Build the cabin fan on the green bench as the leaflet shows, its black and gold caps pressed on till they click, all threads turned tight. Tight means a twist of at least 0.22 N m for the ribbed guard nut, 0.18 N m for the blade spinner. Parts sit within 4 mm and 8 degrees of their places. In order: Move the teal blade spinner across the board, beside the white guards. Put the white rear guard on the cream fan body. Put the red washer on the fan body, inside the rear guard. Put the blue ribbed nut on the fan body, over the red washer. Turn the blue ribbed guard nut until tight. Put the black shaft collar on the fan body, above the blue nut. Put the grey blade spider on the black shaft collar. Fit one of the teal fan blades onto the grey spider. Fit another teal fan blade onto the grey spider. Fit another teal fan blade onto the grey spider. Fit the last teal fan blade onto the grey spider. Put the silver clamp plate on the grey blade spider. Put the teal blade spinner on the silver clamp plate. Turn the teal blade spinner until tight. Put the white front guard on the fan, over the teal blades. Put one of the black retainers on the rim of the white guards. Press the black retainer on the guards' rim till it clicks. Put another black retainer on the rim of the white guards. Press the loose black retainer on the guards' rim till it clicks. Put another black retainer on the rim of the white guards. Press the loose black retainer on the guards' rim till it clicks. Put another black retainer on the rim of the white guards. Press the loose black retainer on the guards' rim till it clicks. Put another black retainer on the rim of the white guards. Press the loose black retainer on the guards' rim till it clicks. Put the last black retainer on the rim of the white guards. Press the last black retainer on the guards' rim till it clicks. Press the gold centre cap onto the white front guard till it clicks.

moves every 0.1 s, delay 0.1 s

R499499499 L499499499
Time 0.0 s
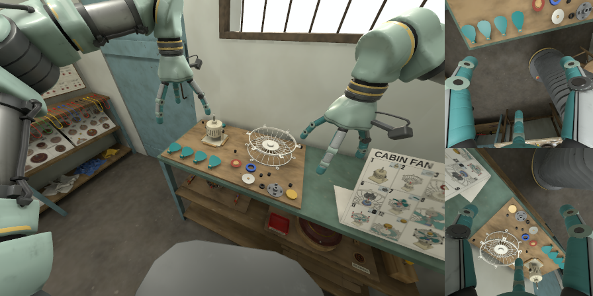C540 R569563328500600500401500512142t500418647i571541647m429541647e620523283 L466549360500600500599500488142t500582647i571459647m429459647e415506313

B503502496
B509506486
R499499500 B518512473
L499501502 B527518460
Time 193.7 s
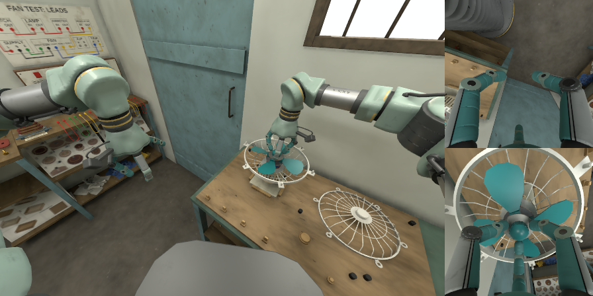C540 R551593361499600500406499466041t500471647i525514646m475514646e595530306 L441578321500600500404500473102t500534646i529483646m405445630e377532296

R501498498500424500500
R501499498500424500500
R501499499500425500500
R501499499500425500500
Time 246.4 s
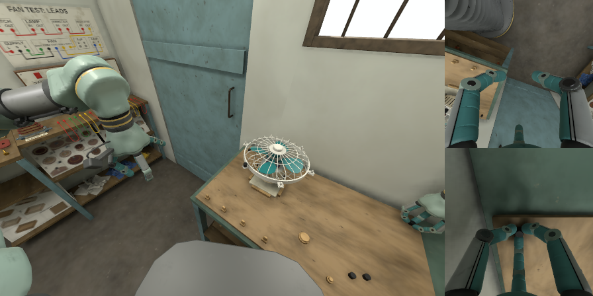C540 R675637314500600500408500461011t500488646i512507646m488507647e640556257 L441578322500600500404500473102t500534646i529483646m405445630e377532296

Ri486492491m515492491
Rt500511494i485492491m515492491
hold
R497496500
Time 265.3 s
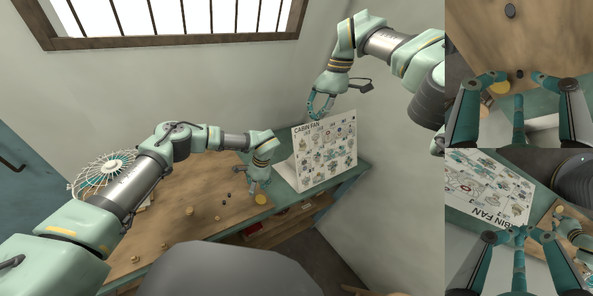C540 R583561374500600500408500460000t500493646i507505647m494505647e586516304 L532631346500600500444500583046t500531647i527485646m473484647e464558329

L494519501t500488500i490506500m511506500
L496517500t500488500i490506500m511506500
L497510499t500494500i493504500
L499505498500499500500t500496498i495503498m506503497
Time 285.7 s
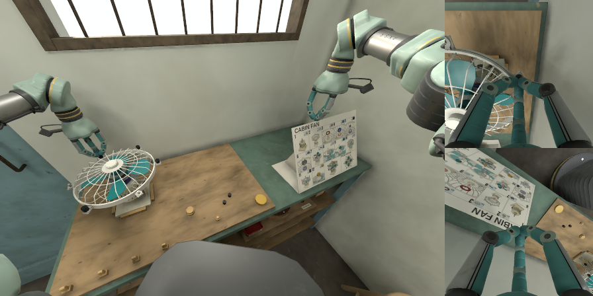C540 R583561374500600500408500460000t500494647i507505647m494506647e586516305 L376593357500600501419499559000t500507648i507496647m493496648e368537286

Lt500478487i477513482m524514481
L499509498t500476485i474515479m527516478
L499503498
L499497498
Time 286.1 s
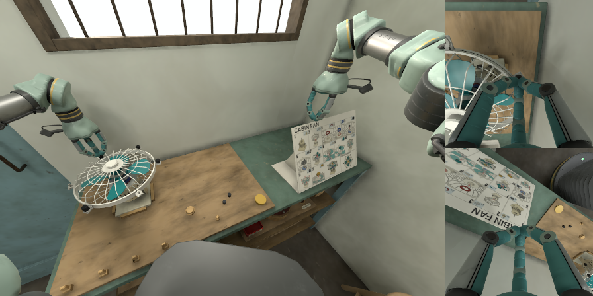C540 R583561375500600500408500460000t500494647i507505647m494506647e586516305 L376593357499600501419499559000t500506647i508496647m493496647e369537286

L500496498
hold
hold
hold
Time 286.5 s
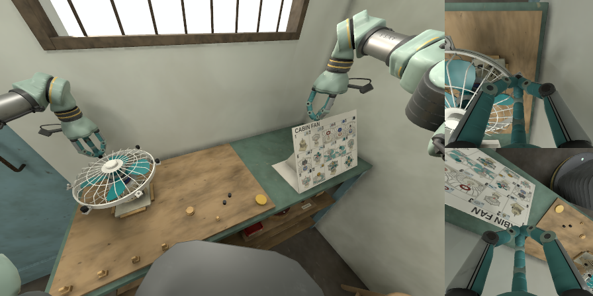C540 R583561374500600500408500460000t500494647i507505647m494506647e586516304 L376593356500600500419500559000t500506647i508495647m493495647e369537285

hold
hold
L501498498
hold
hold
hold
L501498498500500500500
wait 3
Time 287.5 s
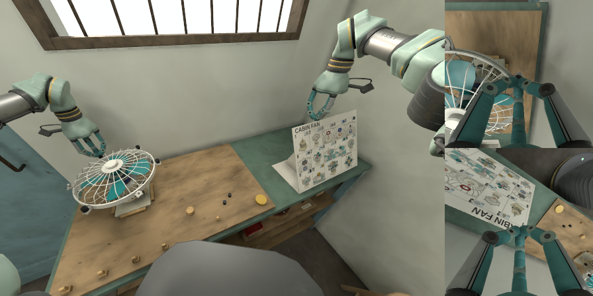C540 R583561374500600500408500460000t500494647i507505647m494506647e587516304 L376593356500600501419500559000t500506647i508495647m493495647e369537285

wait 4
L501497498t500478485m526516478
L501496498t500487490i482511485m518511485
Lt500508498i502499496m497499496
L501493498t500519499i518490499m481489499
Rt500504498 L502478498t500525500i521488500m478487500
L506463498t500520501
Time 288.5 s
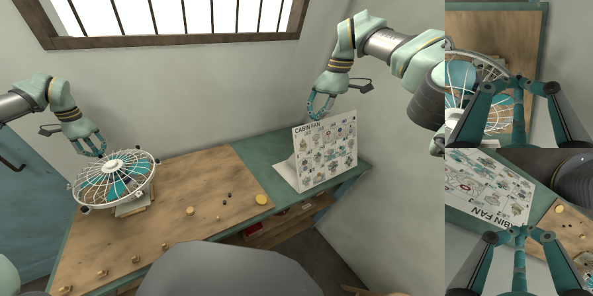C540 R583561374500600500408500460000t500494647i507505647m494506647e587516304 L376592356500600501419500559018t500517646i514492645m486491645e369536285

L517452497t500510501i509495501m491495501
L531449495
L547459492
L559473490
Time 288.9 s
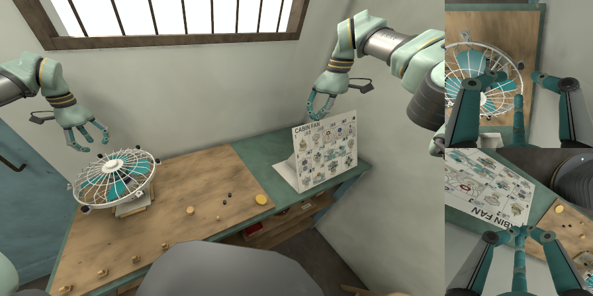C540 R583561374500600500408500460000t500494647i507505647m494506647e587516304 L381579356500600501419500559048t500532647i528484646m472484646e371530286

L567489489
L570500489
L570509489
L570514489
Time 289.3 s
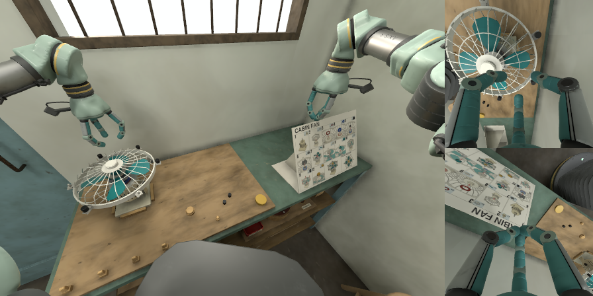C540 R583561374500600500408500460000t500494647i507505647m494506647e586516304 L405573353499600501419499559048t500532647i528484646m472483646e375527291

L569517489
L569519489500499500500
L568521489500497499500e527506531
L567523489500495499500
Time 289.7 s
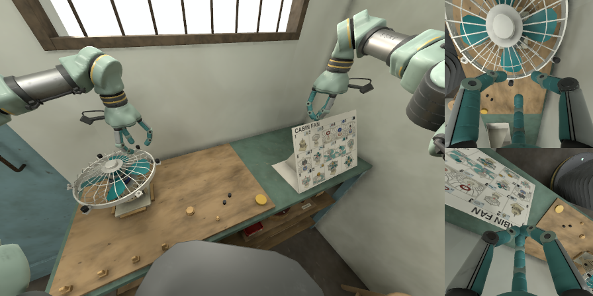C540 R583561374500600500408500460000t500494647i507505647m494506647e586516304 L425579351499600500419499559048t500532647i528484646m472483646e380529297

L566524489500493499500
L566526489500492499500
L566527489500491499500
L565528489500491499500
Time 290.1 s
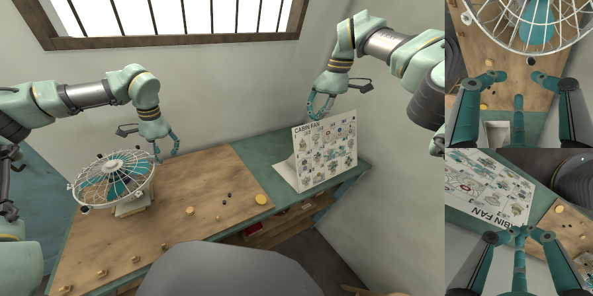C540 R583561374500600500408500460000t500494647i507505647m494506647e586516304 L451588347499600500415499552048t500532647i528484646m472483646e393533311

L564529489500490500500
L564530490500490500500
L563532490500490499500
L562533490500491499500
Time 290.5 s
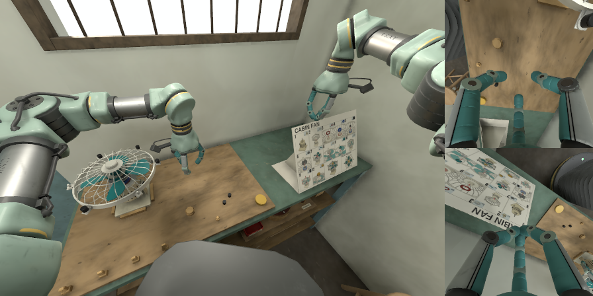C540 R583561374500600500408500460000t500494647i507505647m494506647e586516304 L470598345499600500410499543048t500532647i528484646m472483646e405538320

L561535490500491499500
L559538490500492499500
L555543491501493499500
L549546491501494500500
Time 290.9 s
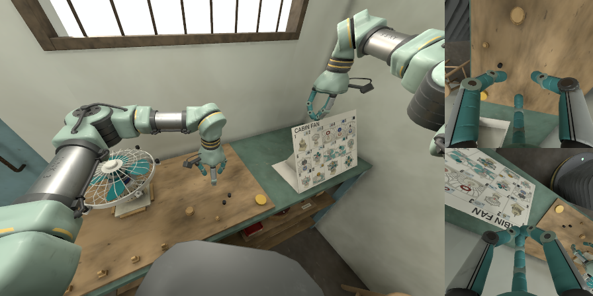C540 R583561374500600500408500460000t500494647i507505647m494506647e586516304 L493612342499600499405500532048t500532647i528484646m472483646e427550329

L537547493501496500500
L525543495
L512529497500499499500
L504514498
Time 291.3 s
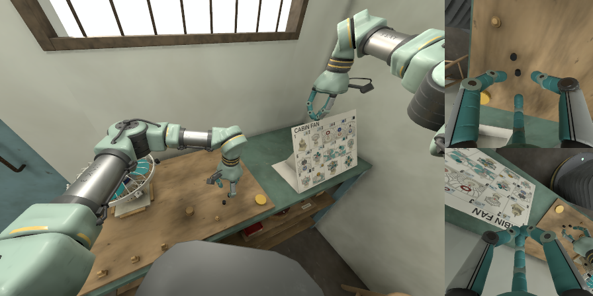C540 R583561374500600500408500460000t500494647i507505647m494506647e586516304 L506627340499600500404499528048t500532647i528484646m472483646e437560330

hold
hold
hold
hold
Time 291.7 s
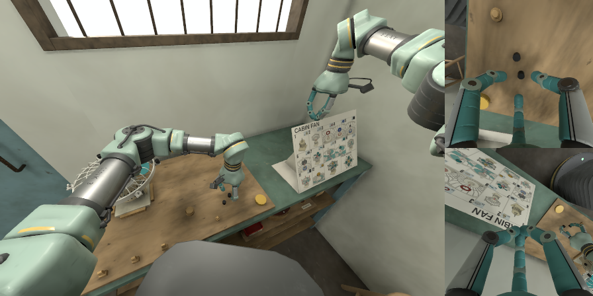C540 R583561374500600500408500460000t500494647i507505647m494506647e586516304 L506630340500600500404500528048t500532647i528484646m472483646e437561330

hold
hold
L498499499
hold
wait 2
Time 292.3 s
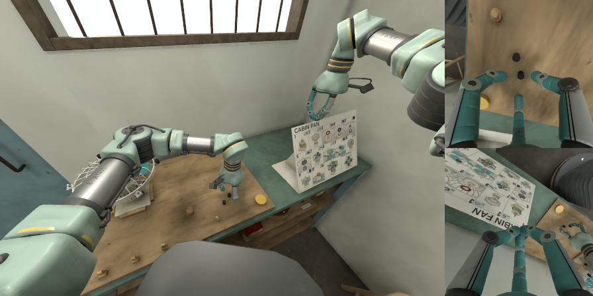C540 R583561374500600500408500460000t500494647i507505647m494506647e586516304 L506630340500600500404500528048t500532647i528484646m472483646e437561330

L497508500t500495500i497501500m503502500
L496516501t500488500i490505500m510506500
L496521501t500488500m510506500
L498518500t500487500i490506500m510506500
L499511499i490506500m511506500
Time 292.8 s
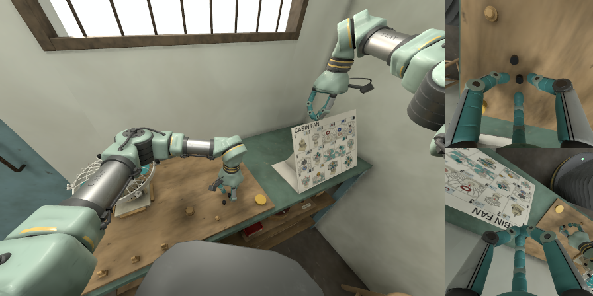C540 R583561374500600500408500460000t500494647i507505647m494506647e586516304 L505635341500600500404500528029t500521647i520488646m480488647e437565329

L499505499501499500500t500494500i492505500m504503500
Lt500496500i496503500m505503500
Lt500498499i499501499m502502499
Lt500494497i493504496m508505496
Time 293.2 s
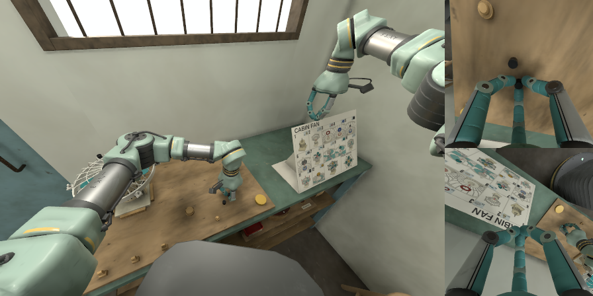C540 R583561374500600500408500460000t500494647i507505647m494506647e586516304 L505637341500600500404500527013t500514647i512493647m487492647e437566329

Lt500489494i487507492m514508492
Lt500487493i485509490m516509490
Lt500488494i486508491
hold
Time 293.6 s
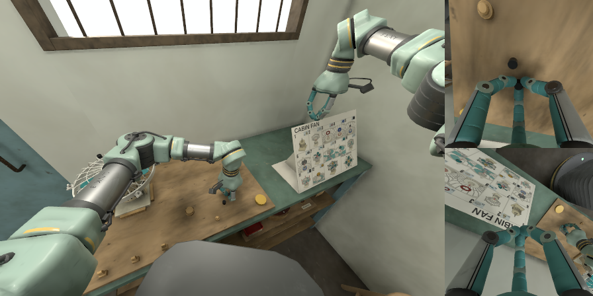C540 R583561374500600500408500460000t500494647i507505647m494506647e586516304 L505637341500600500404500527009t500512646i511494645m489493646e437566329

L499496499i487507492
L499481498i487507493
L497464498500498500500
L492447498500496499500
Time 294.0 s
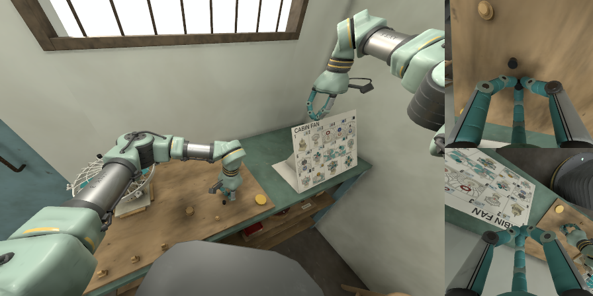C540 R583561374500600500408500460000t500494647i507505647m494506647e586516304 L505635340500600500404499527009t500512646i511494645m489493646e436563329

L485439497500494499500
L476437496500494500500
L467439495500493500500
L458444494500493500500
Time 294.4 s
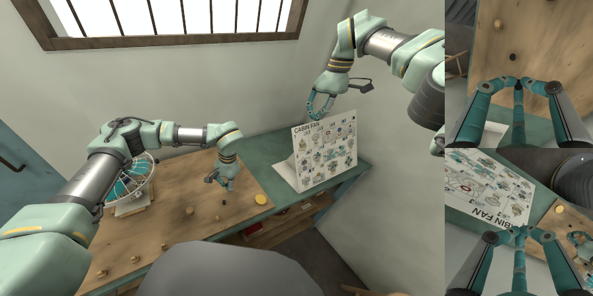C540 R583561374500600500408500460000t500494647i507505647m494506647e586516304 L500615340500600501402500521009t500511646i511494645m489493646e428551329

L451449493499492500500
L446456492499491500500e452471483
L442461491499491501500
L439466491500491501500
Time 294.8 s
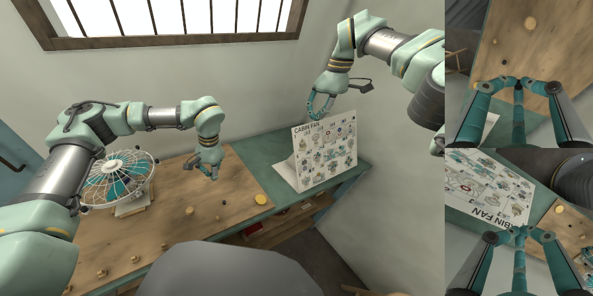C540 R583561374500600500408500460000t500494647i507505647m494506647e586516304 L483598338501600500401500511009t500511646i511494645m489493646e411540323

Ri496497497 L437470491500491501500i486506492m515510491
L436473491500491500500
L435476490499491500500
Rm504497498 L434478490499490500500
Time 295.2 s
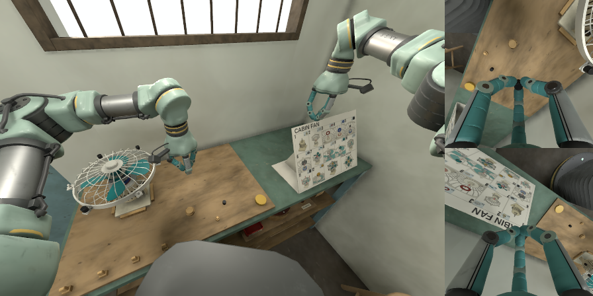C540 R583561374500600500408500460000t500494647i507505647m494506647e586516304 L462588335500600501400500500009t500511646i511494645m489493646e392536312

L434480490500490501500
Ri495497498 L434482490500490501500
L433484490500490501500
L433486490500490500500
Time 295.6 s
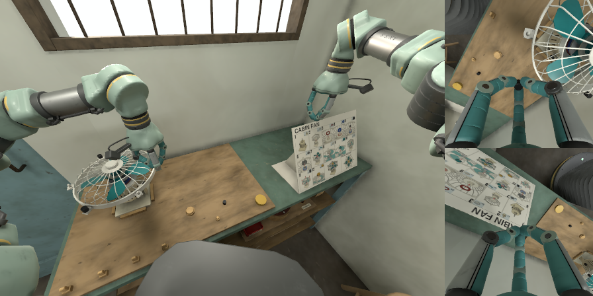C540 R583561374500600500408500460000t500494647i507505647m494506647e586516304 L439582331500600501401500489009t500511646i511493645m488493646e376535296

L433487491500491500500
L433489490500491501500
Ri495497497 L432491490500491501500
L432493490500491501500
